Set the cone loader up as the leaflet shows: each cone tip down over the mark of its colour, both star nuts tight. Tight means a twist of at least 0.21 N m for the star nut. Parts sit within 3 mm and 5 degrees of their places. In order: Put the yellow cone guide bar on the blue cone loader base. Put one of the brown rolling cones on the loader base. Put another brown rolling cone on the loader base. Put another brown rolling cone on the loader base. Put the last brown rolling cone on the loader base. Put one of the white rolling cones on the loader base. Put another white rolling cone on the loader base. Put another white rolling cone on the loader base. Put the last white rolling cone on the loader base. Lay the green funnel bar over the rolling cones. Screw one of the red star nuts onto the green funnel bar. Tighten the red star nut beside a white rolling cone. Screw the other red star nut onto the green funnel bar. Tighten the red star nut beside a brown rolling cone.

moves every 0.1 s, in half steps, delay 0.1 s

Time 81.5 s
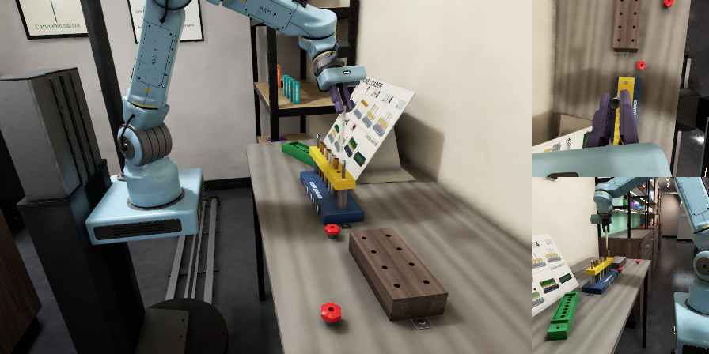C523 R541541429522582447407501463011e455469446

R500552506
R500544500
R501524499e513508488
R500510500
hold
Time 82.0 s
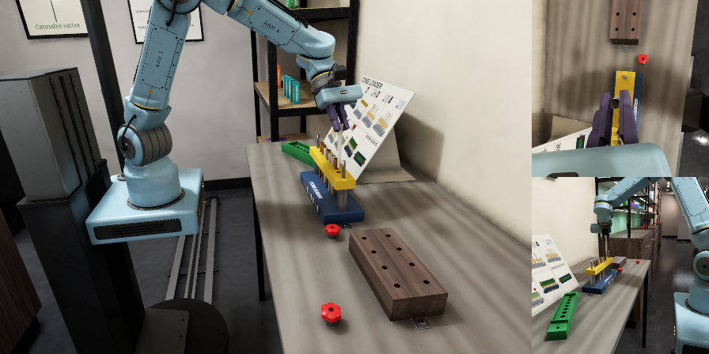C523 R541550430521582448407501463011e458471443

R500500500
hold
hold
R501512499
R503526497
R503538497
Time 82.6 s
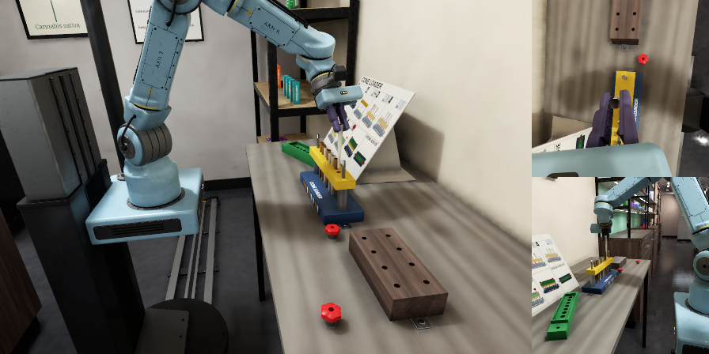C523 R541551430521582448407501463011e460472443

R500542500
R499554501
R500562503
R501560501
R500550500
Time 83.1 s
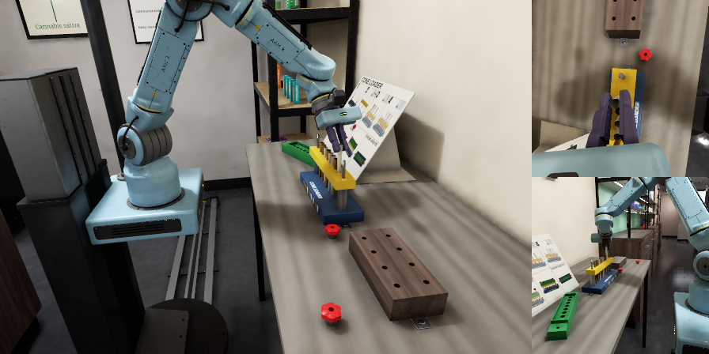C523 R541565430521583448407501463011e467476441

R500536500e519516488
R500524500500500500508
R500512500
hold
hold
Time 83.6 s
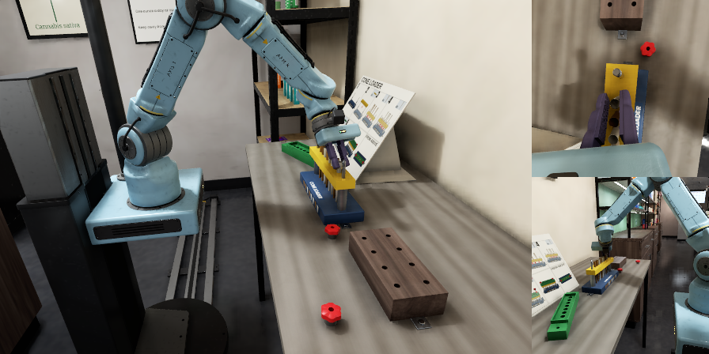C523 R541573430521583448407501464019e470479439

hold
hold
R496484498
R494466497500500500540
R494454500500500500540
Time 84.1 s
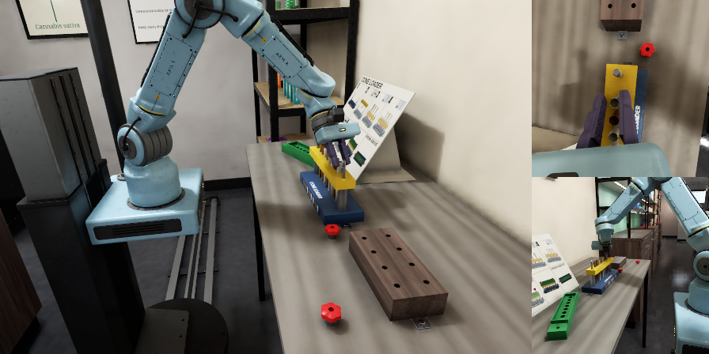C523 R541569429521583448407501463019e467477440

R498450507500500500540
R497456530500500500540
R492466556497498500529
R490476582497496500500
R485484597499496499500e498492534
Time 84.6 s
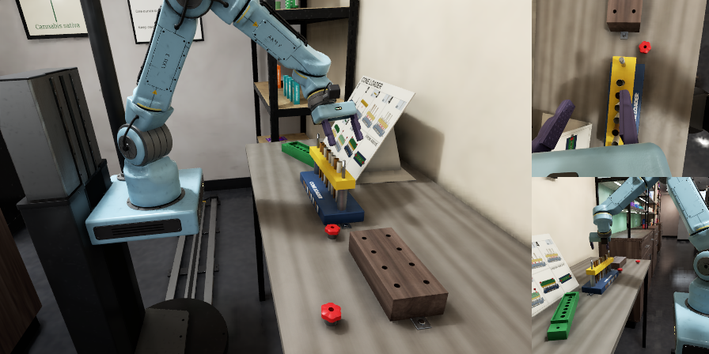C523 R539559440522582447408501462068e462472447

R484494604
R485500603499498499500
R486504607497496500500
R485506605497496500500
R485510603500496500500
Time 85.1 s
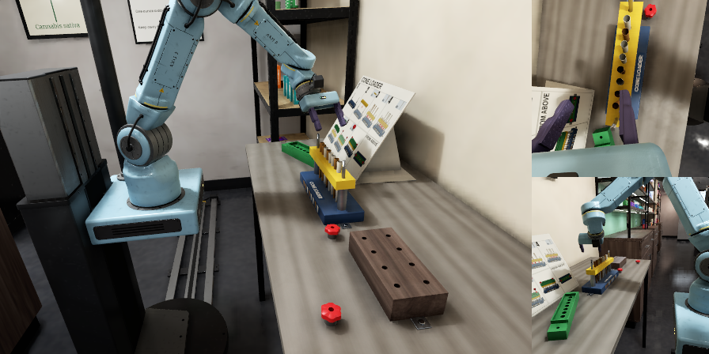C523 R535558469525581446409501459068e465472458

R487514604500496500500e528516540
R487516604499496499500e533520543
R485520603499496499500e533522548
R485524603499496499500e536526554
R485528600497496500500e536530557
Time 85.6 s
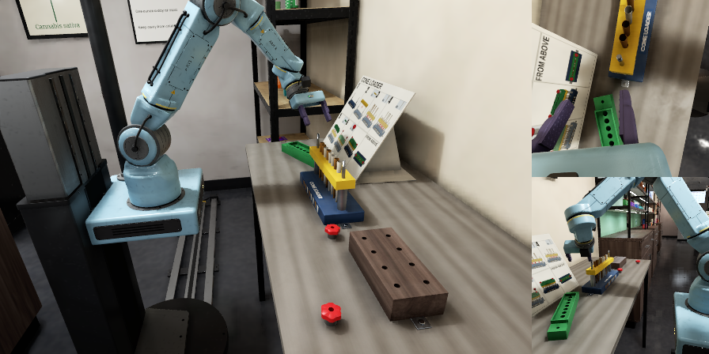C523 R531563497528580446410501455068e474478471

R485534597497496500500
R486540594500496500500
R487550584500496500500
R490558572
R494554546499498499500
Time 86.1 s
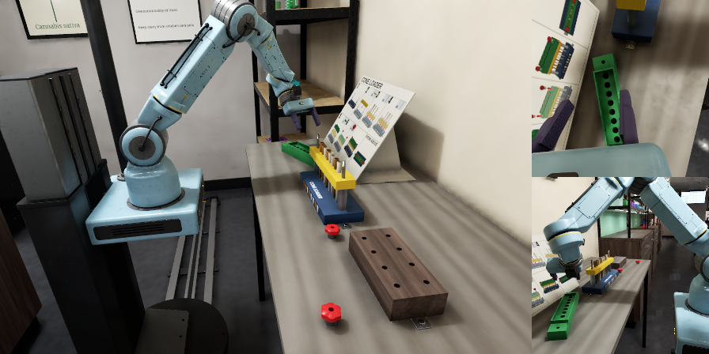C523 R527575521529579446412500453068e483488488

R498542521
R498522504
R500508500
hold
hold
R500518500e513512496
